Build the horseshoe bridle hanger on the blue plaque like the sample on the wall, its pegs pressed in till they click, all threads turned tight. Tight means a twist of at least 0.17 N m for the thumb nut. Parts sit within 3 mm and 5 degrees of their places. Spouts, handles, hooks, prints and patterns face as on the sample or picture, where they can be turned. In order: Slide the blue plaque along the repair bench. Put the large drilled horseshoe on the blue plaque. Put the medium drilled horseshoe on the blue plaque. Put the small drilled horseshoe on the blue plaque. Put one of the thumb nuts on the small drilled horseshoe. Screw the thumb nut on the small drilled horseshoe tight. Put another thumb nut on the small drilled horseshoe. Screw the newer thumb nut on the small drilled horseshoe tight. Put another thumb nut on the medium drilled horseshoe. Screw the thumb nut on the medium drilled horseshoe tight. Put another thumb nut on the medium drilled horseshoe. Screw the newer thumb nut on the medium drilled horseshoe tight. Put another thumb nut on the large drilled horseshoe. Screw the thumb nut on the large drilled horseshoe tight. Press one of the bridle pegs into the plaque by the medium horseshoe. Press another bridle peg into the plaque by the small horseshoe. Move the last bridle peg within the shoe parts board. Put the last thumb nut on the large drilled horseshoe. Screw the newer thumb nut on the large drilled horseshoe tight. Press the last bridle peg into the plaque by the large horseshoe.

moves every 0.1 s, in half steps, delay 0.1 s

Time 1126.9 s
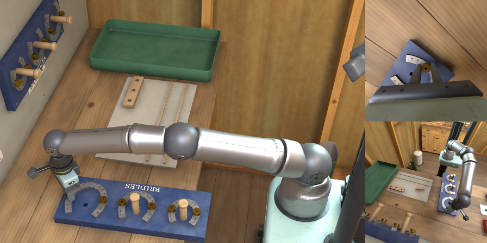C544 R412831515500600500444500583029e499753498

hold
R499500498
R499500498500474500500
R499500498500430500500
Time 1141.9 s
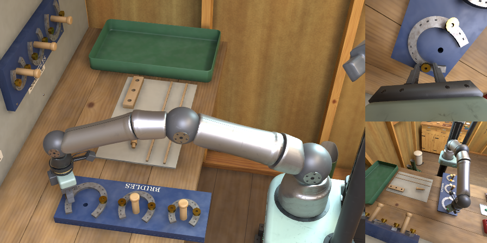C544 R412831515500600500559500419034e500750512

R500500500500392500500
R500500500500392500500
R500500500500392500500
R500500500500392500500
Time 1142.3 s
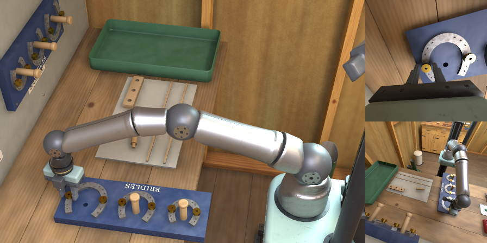C544 R412831515500600500599500490034e500751515

R500500500500392500500
R500500500500392500500
R500500500500400500500
R500500500500438500500
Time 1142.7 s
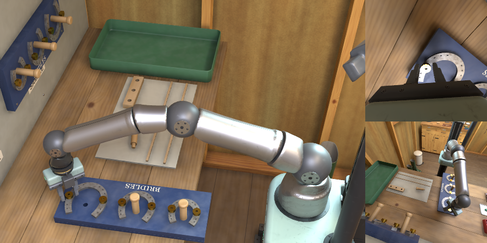C544 R412831515500600500575500566034e500752519

hold
hold
R499500498500500500466
hold
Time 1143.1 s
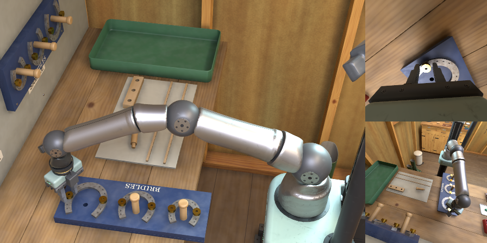C544 R412831515500600500562500579034e500752519

hold
hold
hold
hold
hold
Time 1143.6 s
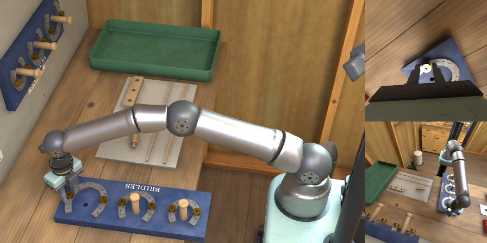C544 R412831515500600500562500579024e500752519

R500500500
R500500500498508501500
R500500500498546501500
R500500500500588500500
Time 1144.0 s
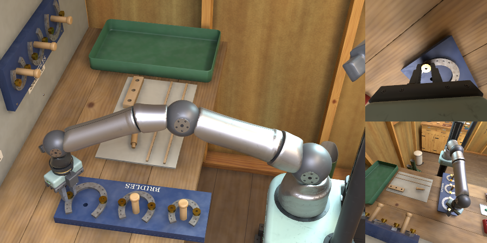C544 R412831515500600499573500568023e500752519

R500500500500606500500
R500500500500608500500
R500500500502608499500
R500500500502608499500
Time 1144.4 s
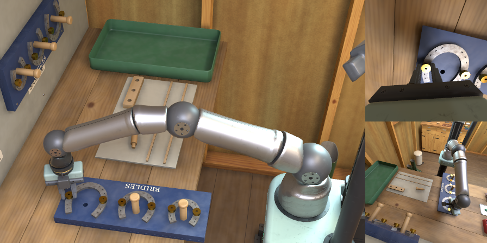C544 R412831515500600500600500493023e500751515

R500500500500608500500
R500500500500608500500
R500500500500608500500
R500500500500608500500
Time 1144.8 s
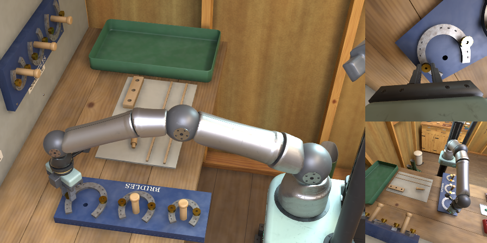C544 R412831515500600500561500421023e500750512

R500500500500608500500
R500500500500608500500
R500500500500608500500
R500500500500608500500
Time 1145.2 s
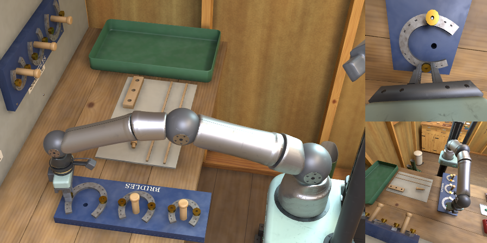C544 R412831515500600500482500402023e500750508

R500500500500608500500
R500500500500608500500
R500500500500608500500
R500500500500610500500
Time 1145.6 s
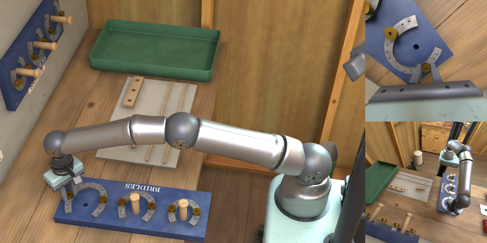C544 R412831515500600500415500447023e500751505

R500500500500608500500
R500500500500608500500
R500500500500610500500
R500500500500606500500
